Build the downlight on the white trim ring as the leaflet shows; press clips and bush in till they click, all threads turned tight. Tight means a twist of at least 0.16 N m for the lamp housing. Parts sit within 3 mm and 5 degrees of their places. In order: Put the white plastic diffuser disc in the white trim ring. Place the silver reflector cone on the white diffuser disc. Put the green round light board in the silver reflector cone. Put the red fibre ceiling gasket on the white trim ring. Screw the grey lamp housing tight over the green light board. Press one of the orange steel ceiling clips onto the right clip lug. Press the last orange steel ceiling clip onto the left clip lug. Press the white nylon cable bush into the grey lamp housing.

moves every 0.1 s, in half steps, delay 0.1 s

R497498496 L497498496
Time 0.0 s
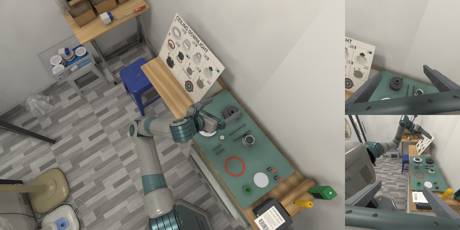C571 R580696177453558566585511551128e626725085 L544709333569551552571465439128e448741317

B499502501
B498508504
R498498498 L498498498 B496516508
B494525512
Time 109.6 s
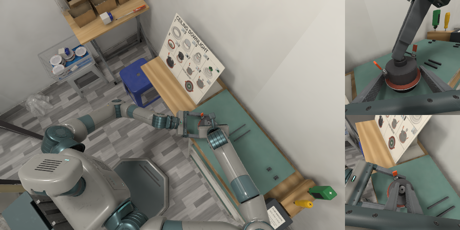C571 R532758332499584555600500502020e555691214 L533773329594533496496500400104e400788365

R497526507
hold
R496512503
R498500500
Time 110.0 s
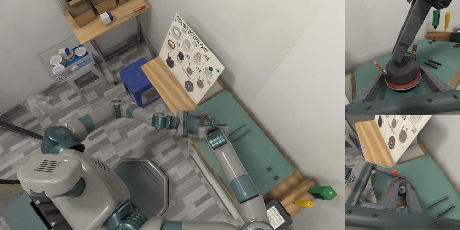C571 R532759332499583555600500502020e555691214 L533773329594533496496500400104e400788365

R498492498
R498486498e498488500
R498484498
hold
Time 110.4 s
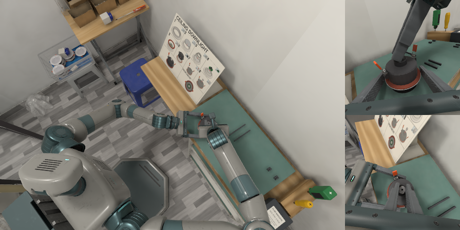C571 R532758332499584554600500502019e555690214 L533773329595532496496500400104e400788365

hold
hold
hold
R496492499
R496492499500500500516
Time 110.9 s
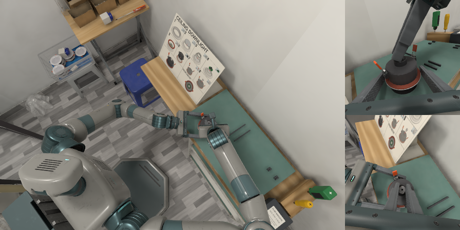C571 R532758332499584554600500502019e555690214 L533772329595532496496500400104e400788365

hold
hold
hold
R498492498 L498502500500500500524
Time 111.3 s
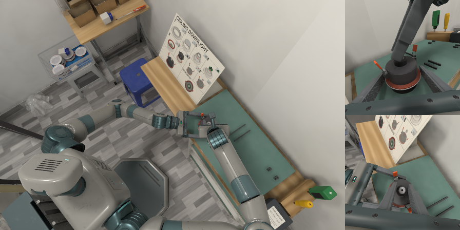C571 R532757332499584555600500502035e555689214 L533772329595532496496500400104e400788365

R498472500
R497442496 L488500502
R498414488 L470494501
R497396470502500500540e488458463 L442488503
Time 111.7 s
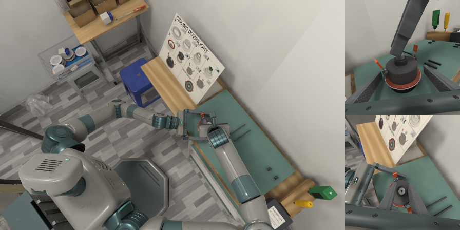C571 R532749331499584554600500502035e554686212 L532773329595532496495500400128e399788366

R497396446500500500540 L415480504
R497406430500500500540 L399468504e436500529
R496420426500500500540 L393452503e438492532
R498438436500500500540 L399444504e449484535
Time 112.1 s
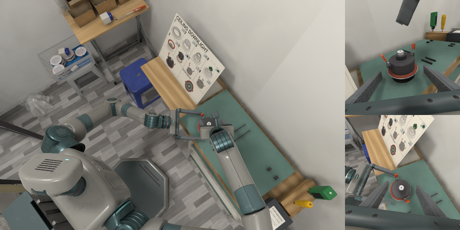C571 R532733321499583555600500502113e552681201 L516768330595532496496500400128e389788370

R498456452498500500514 L412442504e461476535
R499474470 L432448503e473476531
R498488486 L450460502e484480523
L468474503e490486516
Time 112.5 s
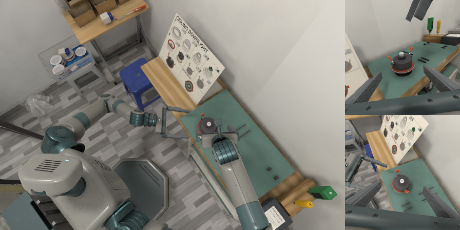C571 R532727314499584555600500502127e550680195 L504760330595532496496500400128e383785375

Le495492509
hold
hold
L498498498
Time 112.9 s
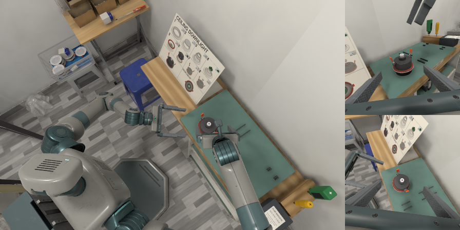C571 R532727314499584554600500502127e550680195 L502758331595532496496500400128e383784376

hold
hold
hold
hold
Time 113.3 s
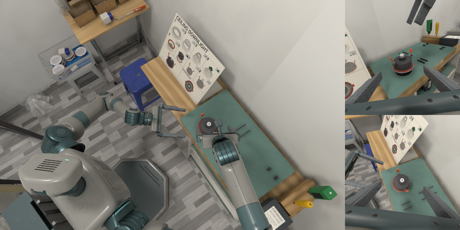C571 R532727314499584554600500502127e550680195 L502758331595532496496500400128e383784376

hold
hold
hold
hold
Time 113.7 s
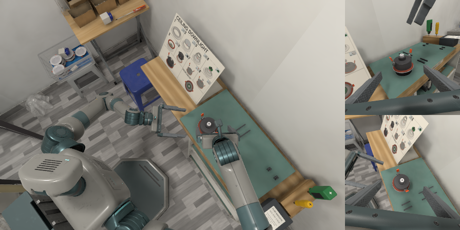C571 R532727314499584554600500502127e550680195 L502758331595532496496500400128e383784376

done
